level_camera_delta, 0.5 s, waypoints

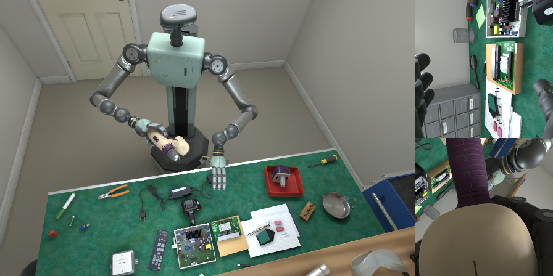R -144 976 645, 88 23 -41, 44 -72 54, 39, tips 0 -34 144, 23 17 145, 0 23 147, -23 29 146. L 141 1077 449, -1 46 -89, -3 89 46, 119, tips 0 69 145, 23 -68 147, 0 -68 147, -23 -68 146. Camera 2083, 7 83 56, 100 -9 0

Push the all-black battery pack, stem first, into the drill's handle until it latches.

R470503505499503501486t500549474i500476488m500472488r500470489 L439508484504499459501t500500500i500500500m500499500r500500501
